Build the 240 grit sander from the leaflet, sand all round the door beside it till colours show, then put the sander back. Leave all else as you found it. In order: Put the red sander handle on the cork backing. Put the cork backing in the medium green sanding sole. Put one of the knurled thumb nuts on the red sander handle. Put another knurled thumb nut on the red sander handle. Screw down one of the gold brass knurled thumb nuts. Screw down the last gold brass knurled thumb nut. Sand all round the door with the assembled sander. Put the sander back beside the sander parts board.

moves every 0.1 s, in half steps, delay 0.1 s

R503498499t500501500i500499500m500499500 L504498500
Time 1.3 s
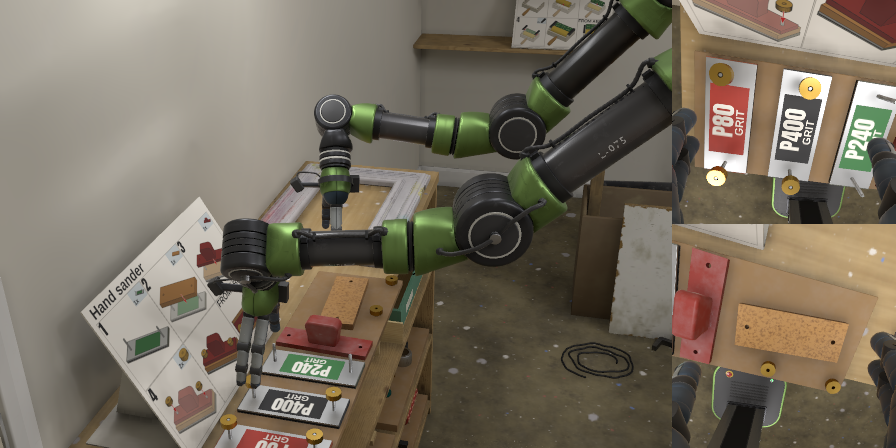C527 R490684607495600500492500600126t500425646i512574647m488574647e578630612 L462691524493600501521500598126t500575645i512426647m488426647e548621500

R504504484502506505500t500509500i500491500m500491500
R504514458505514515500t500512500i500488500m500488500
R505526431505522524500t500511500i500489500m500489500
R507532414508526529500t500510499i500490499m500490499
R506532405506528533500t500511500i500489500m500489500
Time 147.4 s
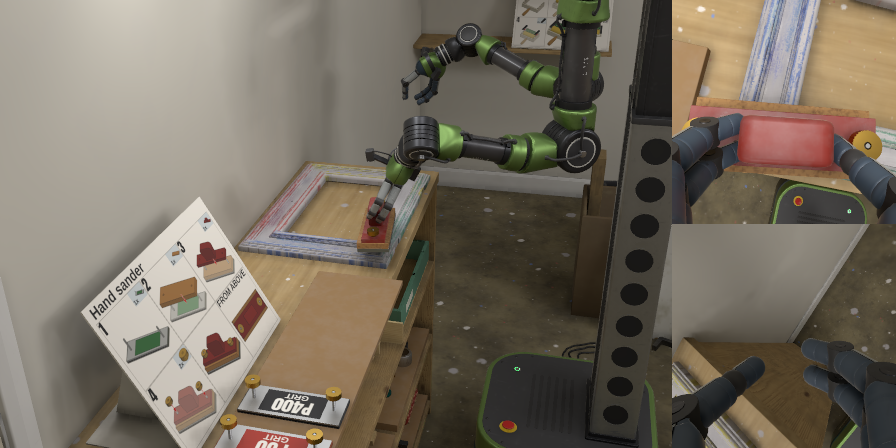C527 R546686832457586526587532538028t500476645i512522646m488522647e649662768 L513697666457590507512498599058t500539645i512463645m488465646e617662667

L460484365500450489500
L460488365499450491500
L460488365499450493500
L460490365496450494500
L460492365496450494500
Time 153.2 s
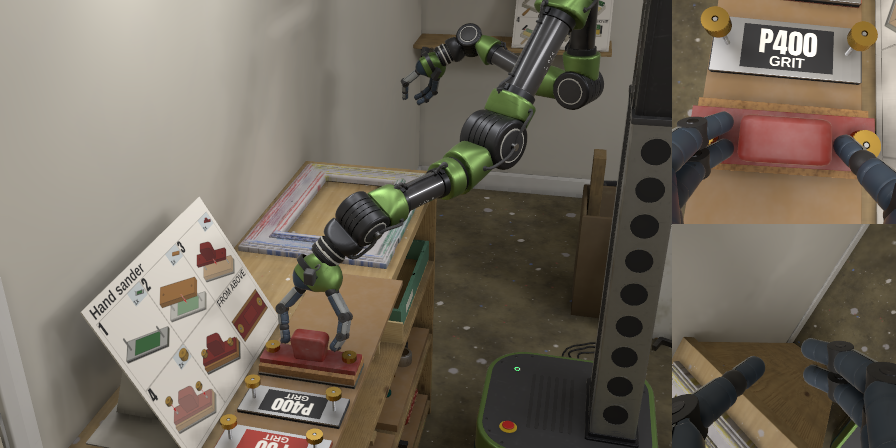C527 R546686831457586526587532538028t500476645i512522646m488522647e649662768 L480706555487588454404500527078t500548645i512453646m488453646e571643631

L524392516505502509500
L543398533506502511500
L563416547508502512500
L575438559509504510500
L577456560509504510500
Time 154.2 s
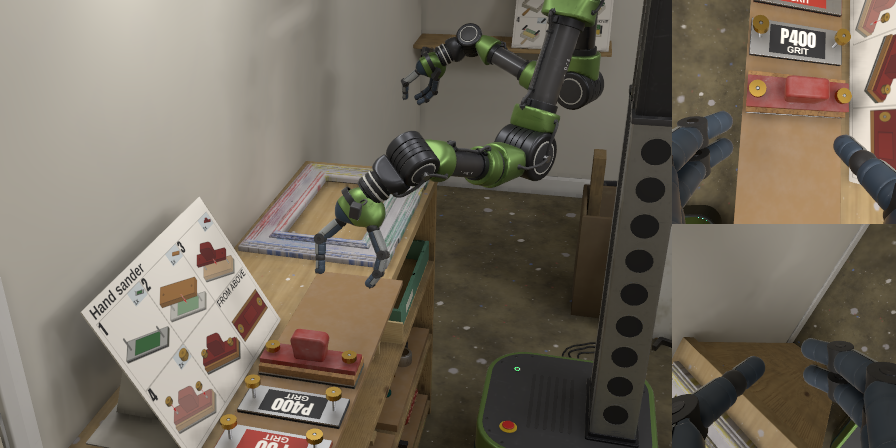C527 R546686832457586526587532538028t500476645i512522646m488522647e649662768 L497681569475589461405487530078t500548645i512453647m488453647e589655642

hold
hold
hold
hold
hold
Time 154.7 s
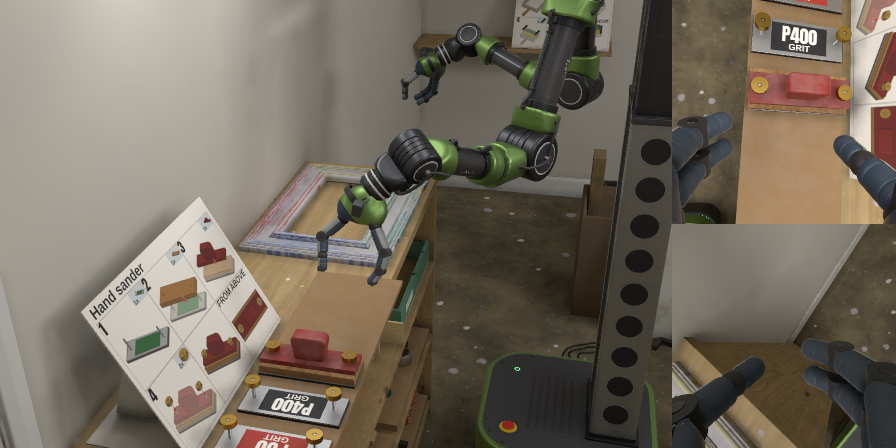C527 R546686831457586526587532538028t500476645i512522646m488522647e649662768 L497681570475589461405487530078t500548645i512453647m488453647e589655643

hold
hold
hold
hold
hold
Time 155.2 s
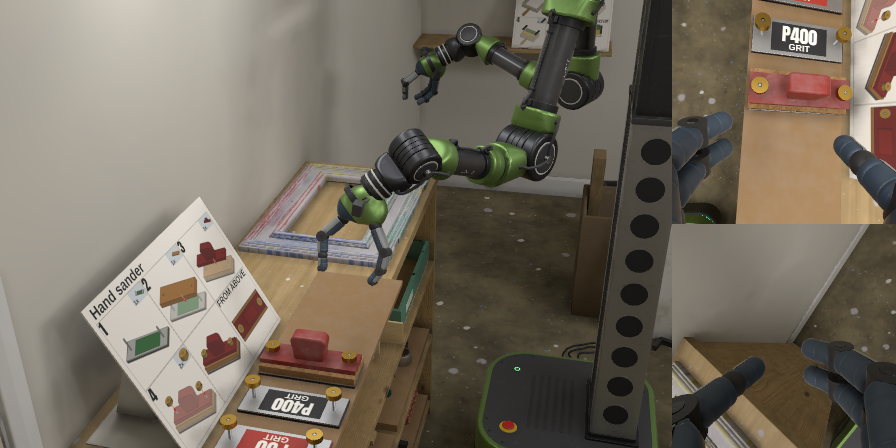C527 R546686831457586526587532538028t500476645i512522646m488522647e649662768 L497681570475589461405487530078t500548645i512453647m488453647e589655643

done
